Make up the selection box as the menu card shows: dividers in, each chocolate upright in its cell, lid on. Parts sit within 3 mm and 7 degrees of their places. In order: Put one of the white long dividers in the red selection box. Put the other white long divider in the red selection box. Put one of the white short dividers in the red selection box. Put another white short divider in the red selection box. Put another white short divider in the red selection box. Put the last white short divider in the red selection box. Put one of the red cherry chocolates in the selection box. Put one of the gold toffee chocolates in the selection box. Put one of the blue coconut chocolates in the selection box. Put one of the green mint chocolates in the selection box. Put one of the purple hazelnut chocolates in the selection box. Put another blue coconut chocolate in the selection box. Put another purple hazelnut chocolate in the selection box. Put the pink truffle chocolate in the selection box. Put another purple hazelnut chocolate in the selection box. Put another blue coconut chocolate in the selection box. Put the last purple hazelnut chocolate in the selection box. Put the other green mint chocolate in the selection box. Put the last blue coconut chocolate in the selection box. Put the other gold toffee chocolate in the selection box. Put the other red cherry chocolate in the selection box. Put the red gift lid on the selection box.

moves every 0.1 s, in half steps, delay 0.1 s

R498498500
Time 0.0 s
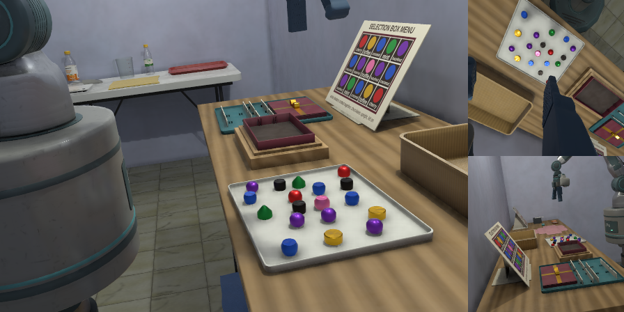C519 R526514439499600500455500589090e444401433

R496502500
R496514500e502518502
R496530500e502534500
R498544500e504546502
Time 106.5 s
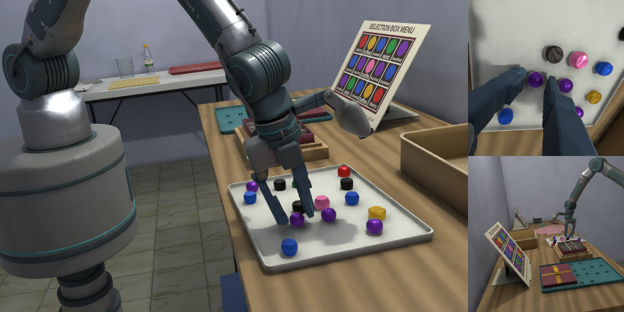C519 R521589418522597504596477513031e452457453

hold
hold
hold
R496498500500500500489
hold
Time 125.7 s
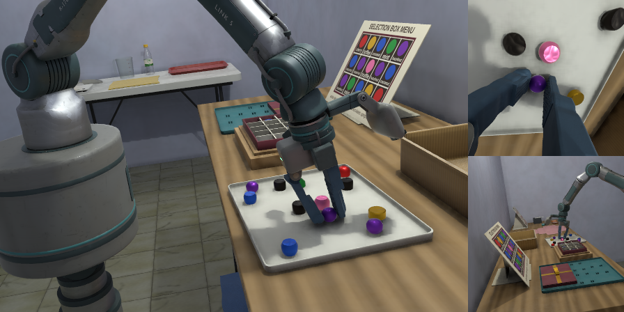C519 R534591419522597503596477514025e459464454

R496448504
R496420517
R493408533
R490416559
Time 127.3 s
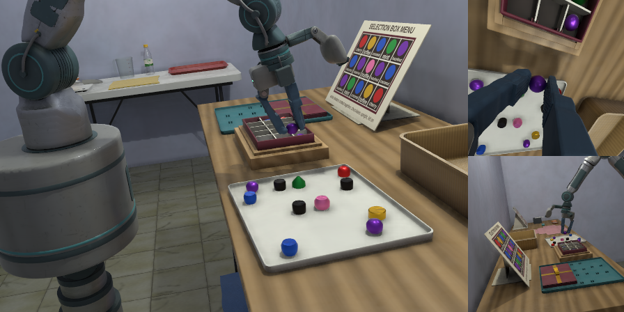C519 R527569481523597502596477514025e445438490

R484496608
R485496610
R483498610
R483498610
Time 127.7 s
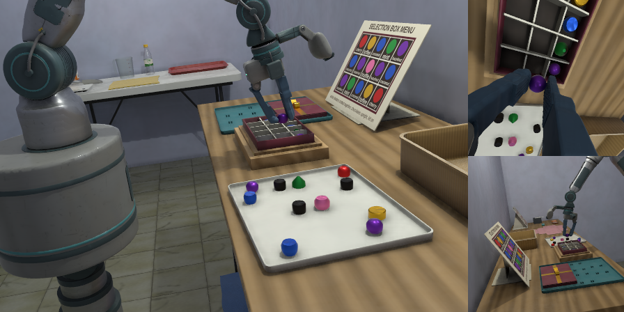C519 R524568504523597502596477514025e443437500

R483498610
R482500608
R484508600
R489522569
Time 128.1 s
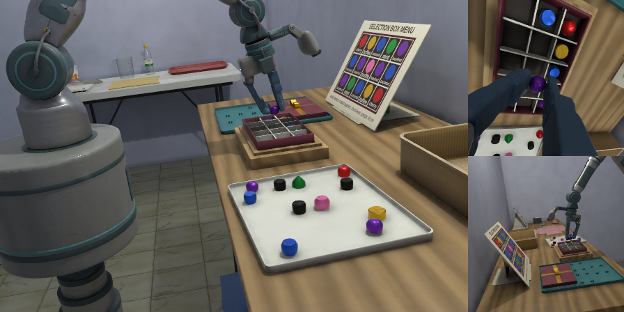C519 R521569527523597502596477514025e442437511

R493532535
R497522510
hold
hold
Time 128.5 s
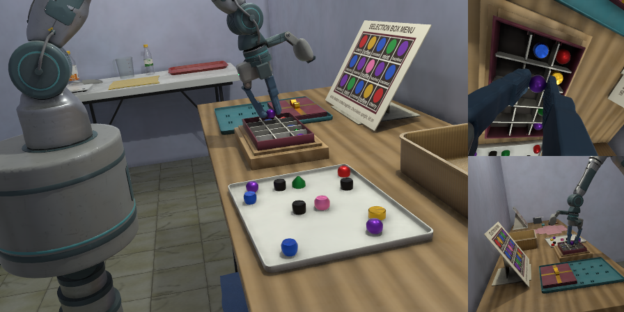C519 R520574536522597503596477514025e445440516

hold
hold
R500498498
hold
hold
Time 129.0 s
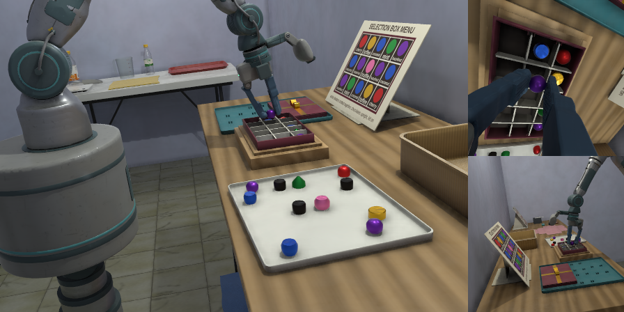C519 R520574536523597503596477514025e445440516

hold
R498506500
R498514500
R498516500
R498514500
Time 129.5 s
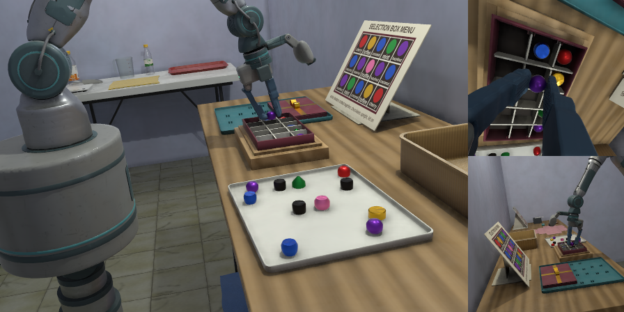C519 R520576536523597503596477514025e446440516

hold
R498502498500500500510
R498496498500500500503
hold
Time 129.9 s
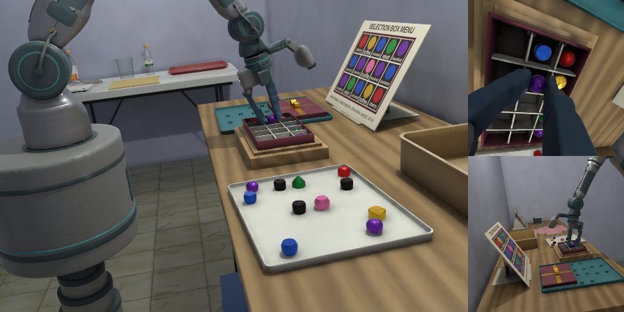C519 R520578536522597503596477514025e447441517

hold
hold
R498498500
hold
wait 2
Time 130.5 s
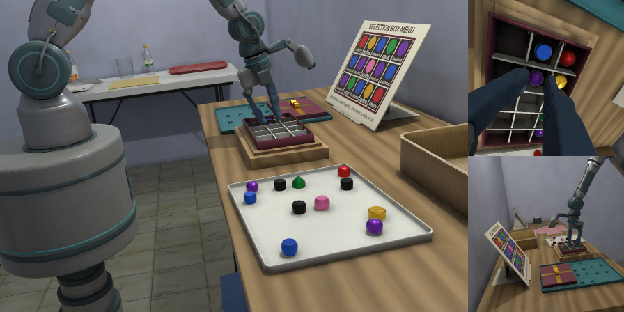C519 R520578536522597503596478514028e447441516

R498474498
R499454492502502500500
R502448462502510500500
R509462425500516500506
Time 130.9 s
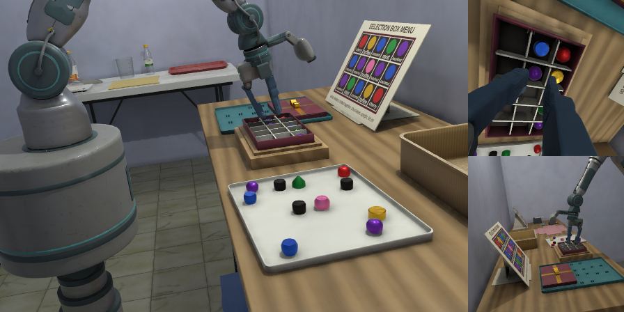C519 R520572535523597503597477512028e445439515

R512478400500522500500
R514490392500524500500
R513498390498526500500
R513498390498526500500
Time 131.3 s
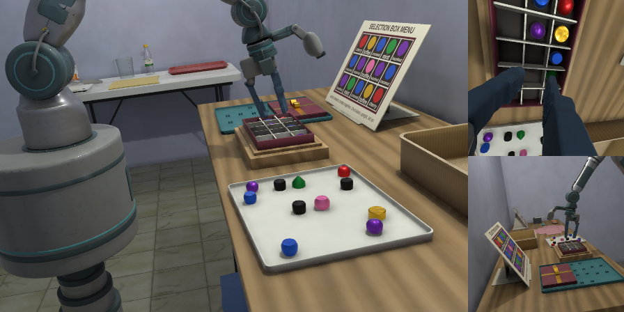C519 R523569514523597500597477497034e443437507

R511498390498526500500
R511498388498526500500
R513498390498526500500
R513498390498526500500
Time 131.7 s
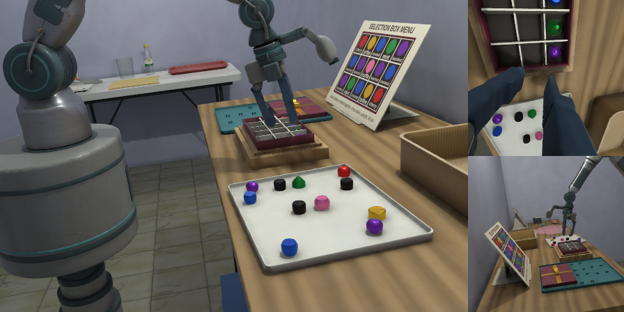C519 R525569491522598496595478479034e444437498

R513498390498526498500
R511498390498526498500
R511496390498524500500
R513496390498524500500
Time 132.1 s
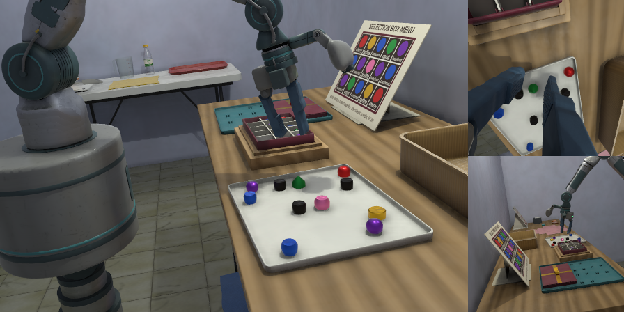C519 R528569469521598492590478462034e447440488

R512498392498526500500
R512498392498526498500
R512502392498526498500
R512510394498524498500
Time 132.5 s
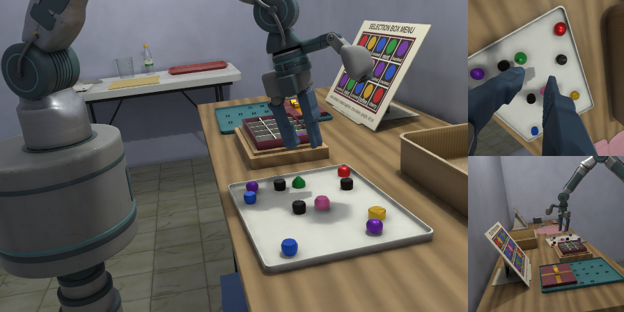C519 R531569446519598488581478446034e450444478

R509536411498520500500
R507558431498516500500
R504564461498510500500
R500550484
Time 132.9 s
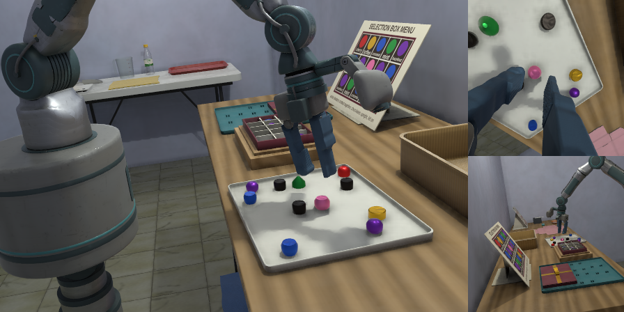C519 R533578428516598486573479435034e455452468

R498526498
hold
hold
hold
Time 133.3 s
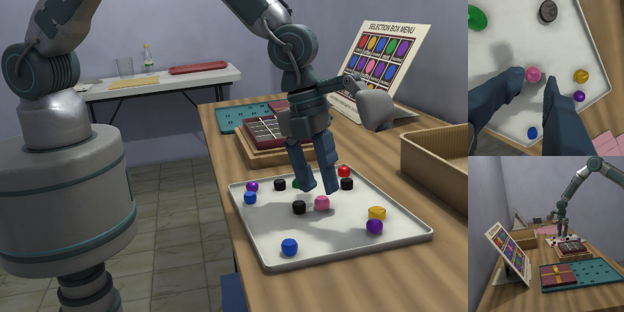C519 R533583427516598485573478435034e458456466

R498498502
hold
R496498502
R496498504
hold
R498496502
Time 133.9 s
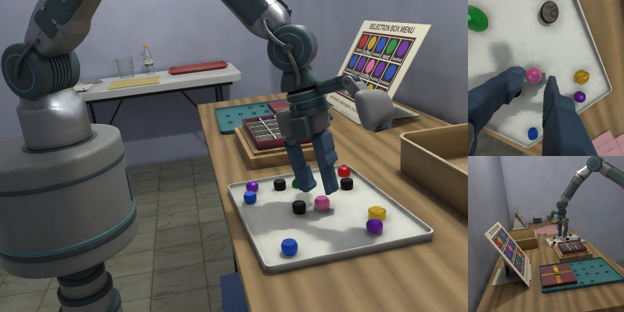C519 R533584428516598485573478435034e458456466

hold
hold
R496516500
R496534498
R496538498
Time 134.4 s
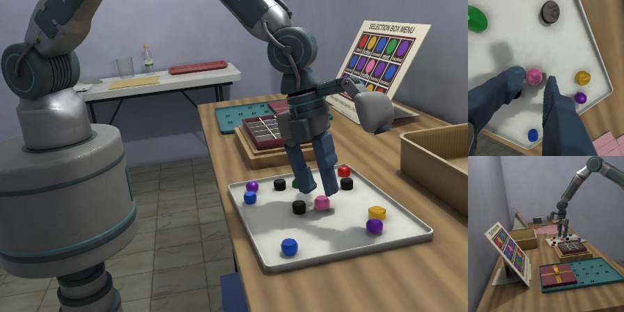C519 R533586428516598485573478435034e459457466

R498524500
R496510502
hold
hold
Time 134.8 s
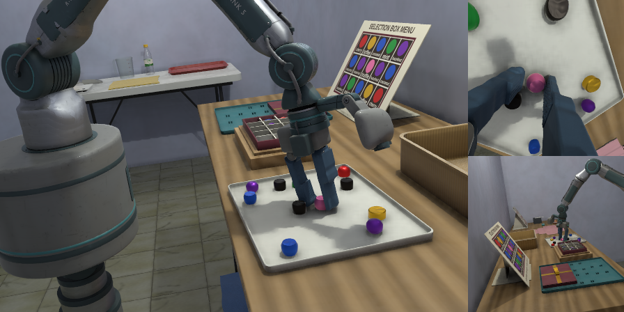C519 R533591428516598485573478435034e461460465

R498496500500500498489
hold
hold
hold
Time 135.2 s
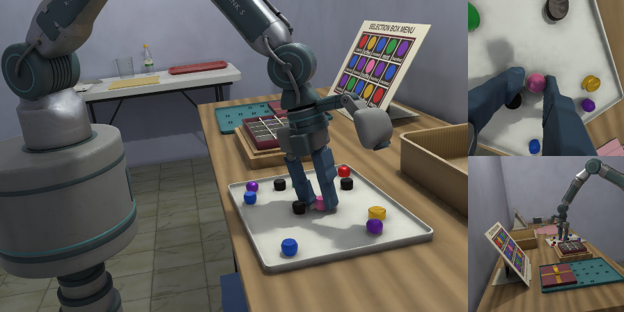C519 R533591428517597485573477435028e461460465

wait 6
R498496500
hold
hold
R496474500
R496446504
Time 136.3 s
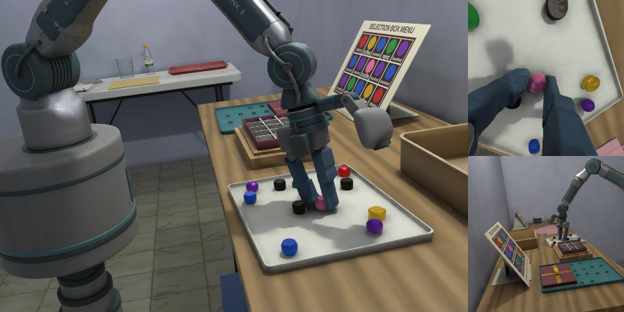C519 R533591428517597485573477435027e461460465

R496418517500496500500
R493408535500492502500
R490418561500486502500
R486440588500478500500
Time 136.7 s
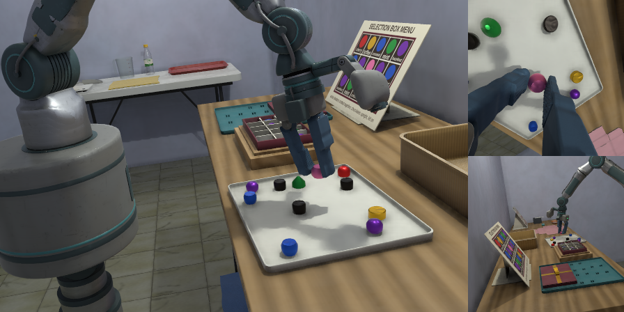C519 R533574432518597485575477438027e455451469

R486466604500474500500
R485484610500472500500
R485496612502472502500
R485498612502470500500
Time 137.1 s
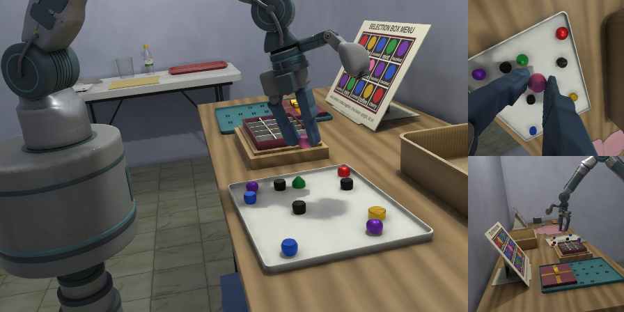C519 R530568454520597488585477454027e449443480

R485498612502470500500
R483498614502472500500
R483498614502472500500
R483498614502472500500
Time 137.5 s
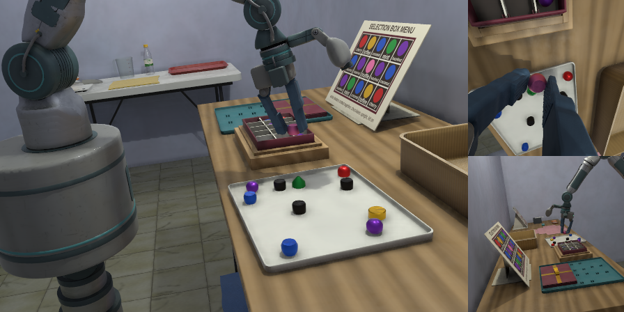C519 R528568477522597493593477472027e446439489

R483498614502470502500
R483498614502470502500
R483498614502470500500
R483498614502472500500
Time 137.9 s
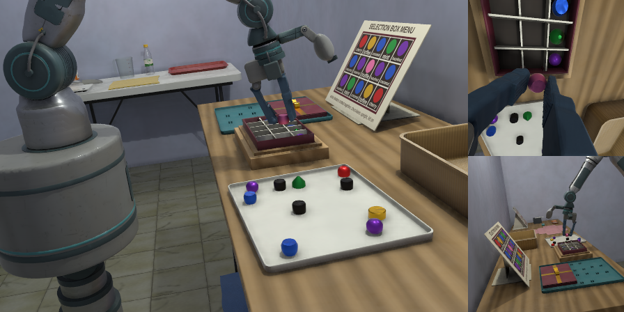C519 R525568500522597498597478492027e444437499

R483502612502472500500
R486508604502474500500
R489522573502482500500
R494530539502490500500
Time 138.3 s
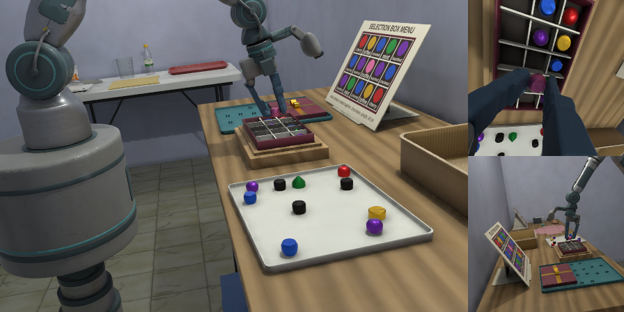C519 R522570522523597502597477511027e443437508

R497524512
hold
R498498500
hold
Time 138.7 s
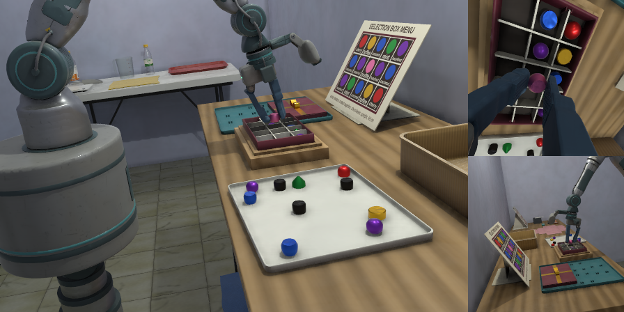C519 R522574525522597503596477514027e446439510

R498498500
R498506500
R498512500
R498516500
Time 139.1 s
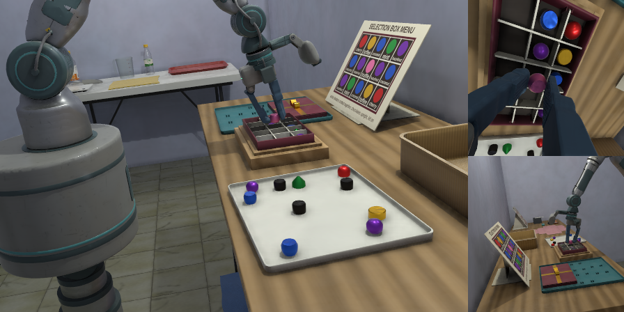C519 R522575525522597503596477513027e446439510

R498512500
R498506500
R498500500500500500510
hold
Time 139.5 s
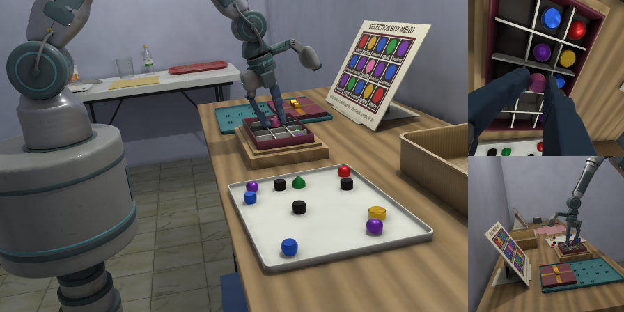C519 R522578525522597503596477513027e448441511

hold
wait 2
R498498500500500500493
hold
hold
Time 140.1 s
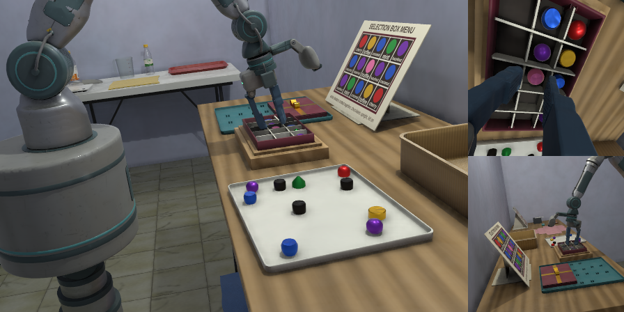C519 R522578525522597503597478513037e448441511

hold
hold
R498474498
R499452492
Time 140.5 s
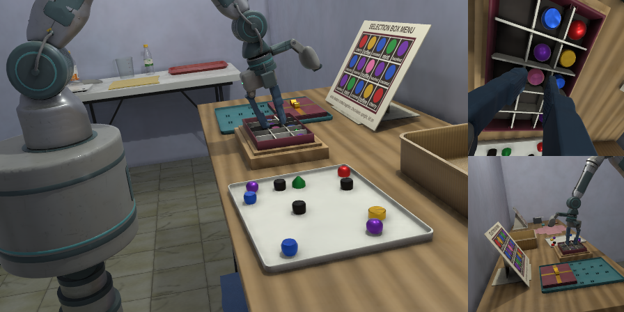C519 R522578525522597503597478513030e448441511

R506450459
R517464424500500500503
R524480399
R526492393
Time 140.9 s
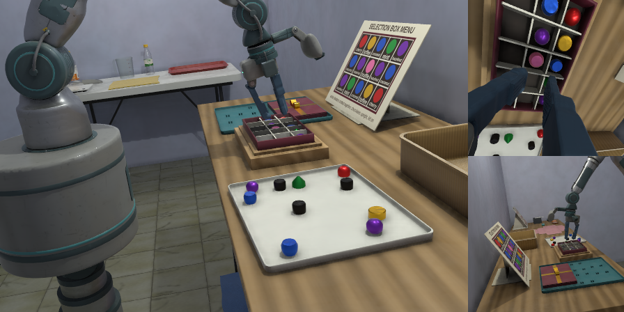C519 R523569517522597503597477513030e444437506

R523498391
R526498393
R524496393498500498500
R524498393
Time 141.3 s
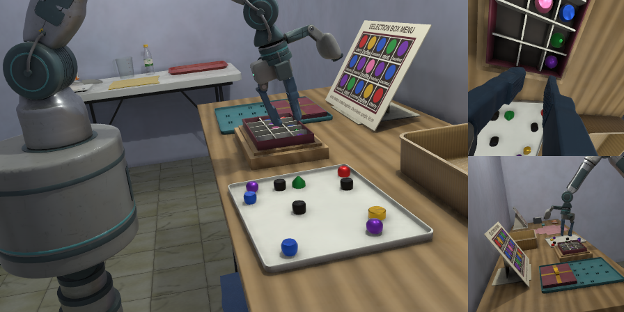C519 R529569495522597504597478513033e446439495

R526496393
R525498391
R523498391
R524498393
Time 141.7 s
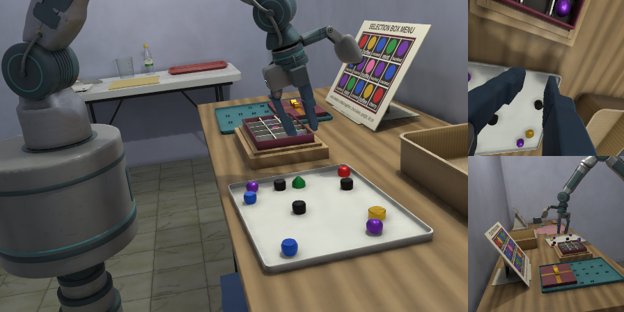C519 R535569472522597504596477514033e450443485

R524496393
R524496393
R524496393
R526496393
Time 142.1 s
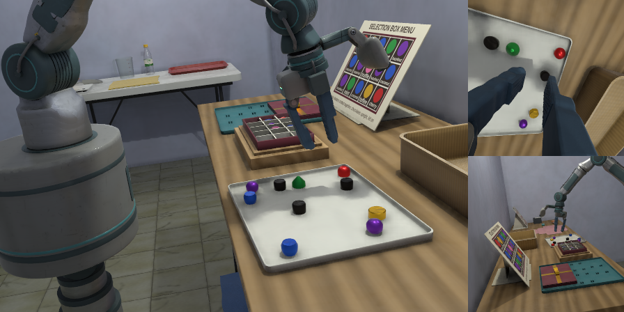C519 R540569447522597504597478514033e455450471

R524498393
R524498393
R524500393
R524510397
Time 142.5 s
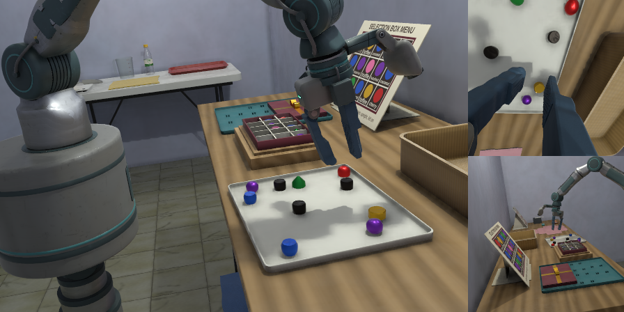C519 R546569424522597504597478514033e459460459

R519536412
R515558432
R508562461
R502550484
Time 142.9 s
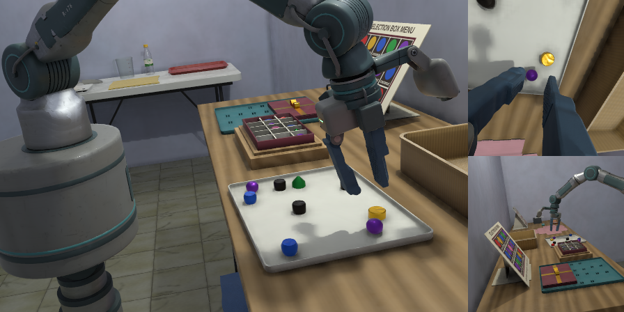C519 R550576408522598504597478514033e462472451

R498526498498500498500
hold
hold
R498498500
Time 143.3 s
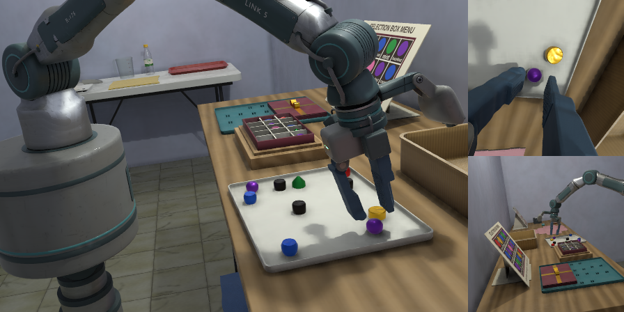C519 R550583406522597504596478514033e464476449

R498502500
R498516500
R498532502
R496536502
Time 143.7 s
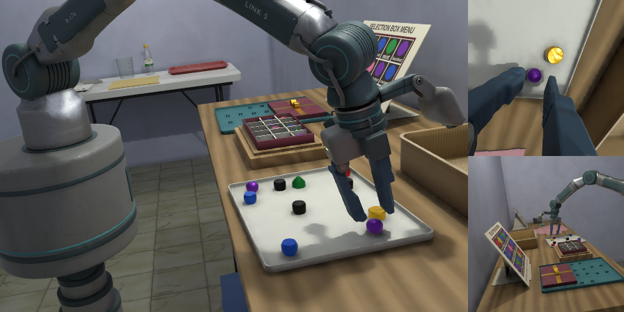C519 R550585406522597503596477514033e464477449

R496526500
R496510500
hold
hold
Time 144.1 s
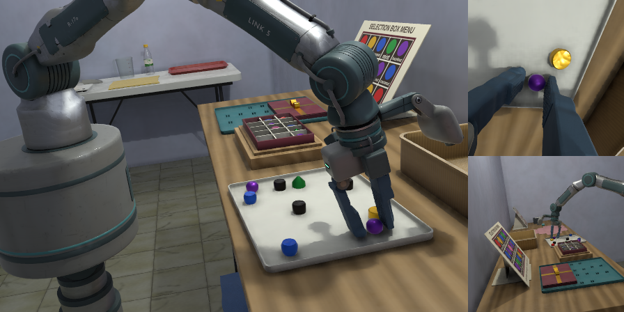C519 R550591406522597503596477514033e466480448

hold
R496496500500500500488
hold
hold
